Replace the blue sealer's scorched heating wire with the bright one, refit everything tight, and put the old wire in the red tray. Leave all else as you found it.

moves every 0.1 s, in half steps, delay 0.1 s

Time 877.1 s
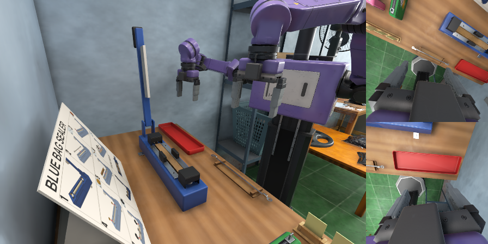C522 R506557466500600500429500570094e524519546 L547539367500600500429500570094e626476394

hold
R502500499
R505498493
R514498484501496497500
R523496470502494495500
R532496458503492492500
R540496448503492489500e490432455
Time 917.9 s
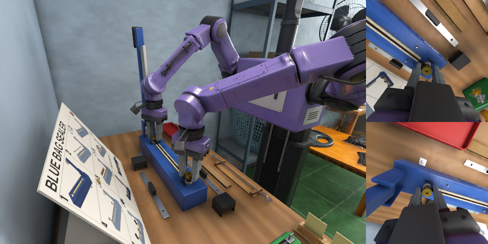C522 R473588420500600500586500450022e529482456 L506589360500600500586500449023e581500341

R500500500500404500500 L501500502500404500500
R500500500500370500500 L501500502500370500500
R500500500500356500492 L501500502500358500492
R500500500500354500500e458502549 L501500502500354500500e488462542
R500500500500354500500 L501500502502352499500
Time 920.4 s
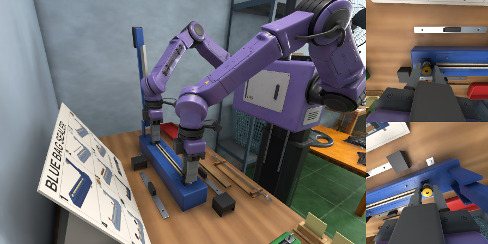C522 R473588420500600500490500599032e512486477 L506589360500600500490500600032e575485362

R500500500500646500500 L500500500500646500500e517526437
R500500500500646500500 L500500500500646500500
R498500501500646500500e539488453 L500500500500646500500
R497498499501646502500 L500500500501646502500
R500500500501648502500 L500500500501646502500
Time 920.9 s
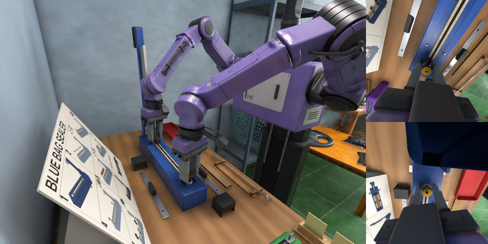C522 R473588420500600500585500553032e520482466 L506589360500600500585500553032e578492350

R500498500500646500500e538498456 L500500500500646500500
R500500500500646500500 L500500500498646501500
R500500500500638500500 L500498500498638501500e513540460
R500500500500598500500 L500498500500598500500
R500500500500542500485 L502500499500542500485
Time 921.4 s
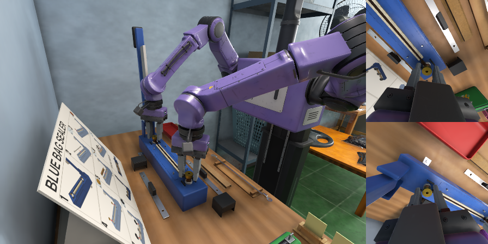C522 R473588420500600500592500460032e527482458 L506588360500600500592500460032e580498342

R501500502500466500500 L500500500500466500500
R501500502500406500500 L499500503500406500500
R501500502500368500500e466496543 L499498503500370500500
R501500502500356500500 L500500500500358500500
R501500502500352500500 L500498500500354500500
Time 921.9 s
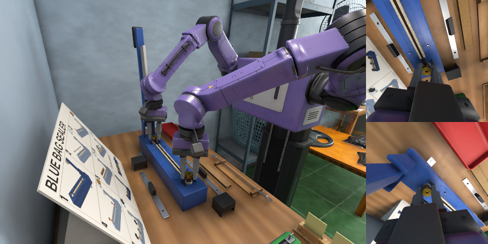C522 R473588420500600500599500514024e524482462 L506589360500600500599500514024e579495346

R501500502500352500490e457506552 L502498499500352500500e488464547
R500500500500354500500 L502498499500352500500
R500500500499354498500 L502498499500354500490
R500500500500354500500 L502498499499354498500
R500500500500354500500e457522552 L503500501499354498500
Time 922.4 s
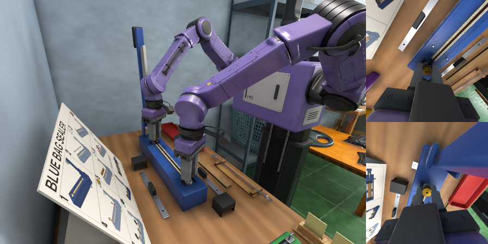C522 R473588420500600500531500595023e515483473 L506589360499600500531500595024e576487357

R500500500500354500500 L503500501499354498500
R500500500500354500500 L500500500500354500500e486484555
R500500500500354500500 L501500502502354499500
R500500500500354500500 L501498502502354499500
R500498500500354500500e466540543 L501496502500354500500
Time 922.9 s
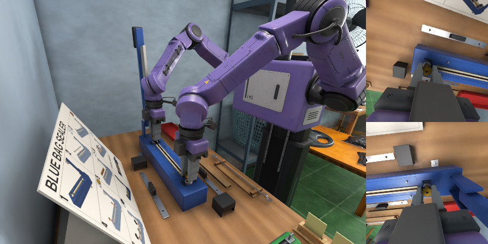C522 R473588420500600500437500577023e508488482 L506589360500600500437500578024e573484367

R500496500500362500500 L501494502500362500500
R500496500500402500500 L501494502500402500500
R502496499500450500500
L500498500500484500500
hold
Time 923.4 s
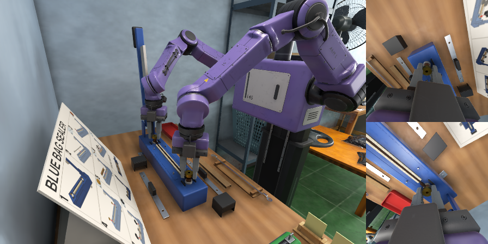C522 R473588420500600500401500512023e503494489 L506588360500600500401500513024e571482378

hold
R505468497500508500500 L504468500500508500500
R516442496500520500500 L513442502500520500500
R553448488500546500500e530450498 L543446509500548500500
R589484485500572500500e537448481 L576480517500574500500
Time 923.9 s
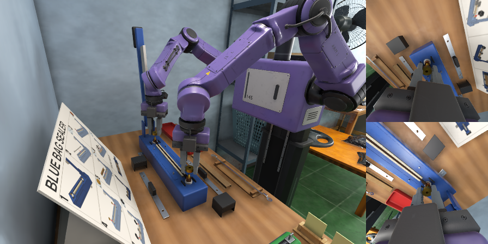C522 R476581419500600500403500523023e506489489 L508581361500600500403500524024e575478378

R604534480500588500500 L586536518502592499500
R596570482499594498500 L573580514502598499500
R571596486499590498500 L546606510502596499500
R543604491499582498500 L522608507500586500500
R523596497499560498500 L507594505500558500500
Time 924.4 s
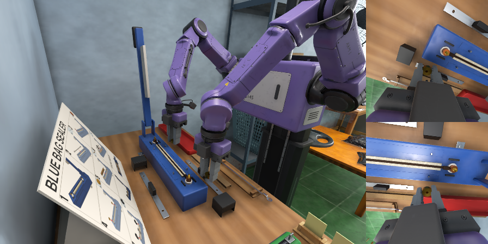C522 R494595416500600500438500578023e513484476 L522596364500600500441500581024e578478369

R509578500500536500500e495532455 L501576502
R504556500498516501500 L500554500
R500538500 L502536499498502501500
R500520500 L501520502
R501510502500500500510 L501508502500500500510
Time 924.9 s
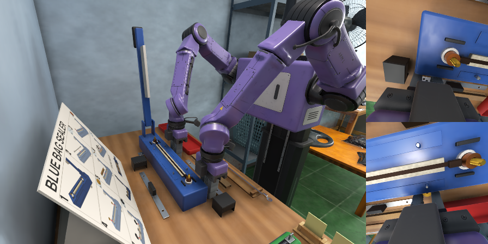C522 R495607416500600500451500587023e512490469 L522608364500600500452500588024e572485367

R501502502500500500509 L501502502500500500509
hold
hold
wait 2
R500464500 L500462500e521478493
R499430498500508500500 L500428500500506500500
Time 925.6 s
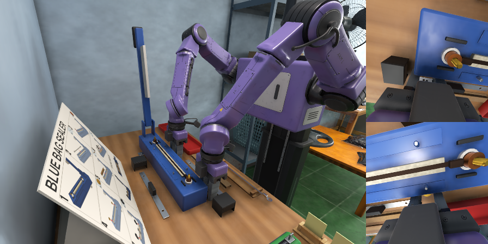C522 R495608416500600500451500587032e512489470 L522608364500600500452500588033e573485367

R496412500500544500500 L500408500500538500500
R490418503500584500494 L502412499500576500494
R479430507502614499500e546454498 L496422497500608500500
R464440509502624499500e542464494 L488430495500622500500
R452450511500628500500e536474491 L475440491500628500500
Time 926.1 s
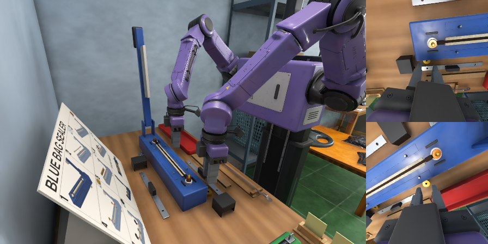C522 R493591417500600500500500600026e521478472 L522590364500600500496500600027e584478360

R442458514500628500500e530482484 L462448488500628500500
R437468517500628500500e523492479 L451464483500630500500
R432476517500626500500e514502475 L442480480500628500500
R432488517500622500500e508510471 L442500478500626500500
R438502514500612500500e502518470 L446516483498616501500
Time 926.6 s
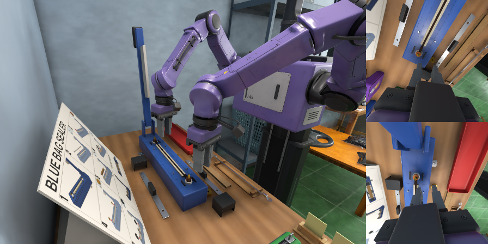C522 R480583420500600500582500557026e525477467 L513581361500600501581500559027e584487347

R456524511501582502500e493524470 L464538487498586501500
R477542507501550502500e489528474 L481550494498554501500
R493546504501522502500 L493550499501526502500
R500538500500508500500 L498538501
R500522500 L501522502
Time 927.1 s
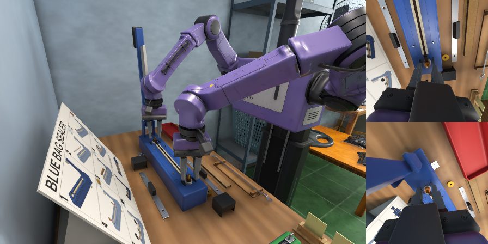C522 R473589422500600500599500512026e524482462 L506590359500600500599500511027e580497344

R500508500500500500473 L500508500498500501473
hold
hold
hold
R500500500
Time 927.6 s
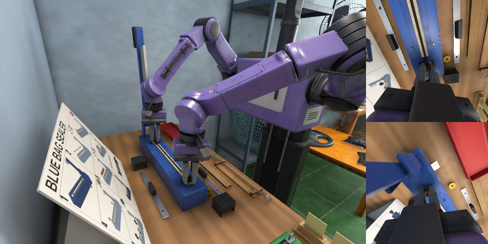C522 R473591422500600500599500512013e523483462 L506591359500600500599500511013e579497344

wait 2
R498492501500454500500 L504492503502454499500
R496478500500414500500 L505480502502414499500
R497452499500420500500 L506452499500420500500
R506434503498456501500 L508434494500456500500
R538448512 L522446464
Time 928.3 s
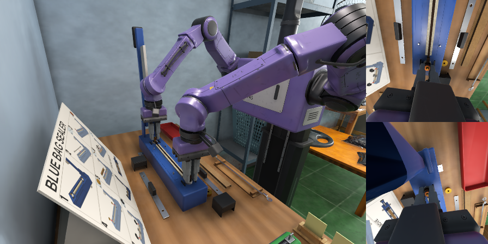C522 R472586422500600500588500548013e522480467 L507587359500600500588500548013e581490348

R572484521500500500500 L539480432
R589534524 L545532418500502500500e538516451
R586572523e517492489 L540572425e521536453
R566594520502502499500e495514478 L527598448499504498500
R545600517e483530471 L514604470
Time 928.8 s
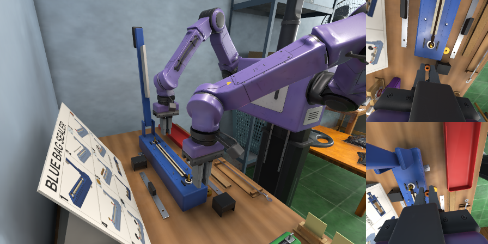C522 R487589426499600500587500550013e528475467 L515589345500600500587500550013e587494339

R526590511499502498500e479538468 L505592488
R514574506e478538471 L504576498
R505554502e483530480 L502554499
R503536501e488522486 L501536502
R500520500e494512492
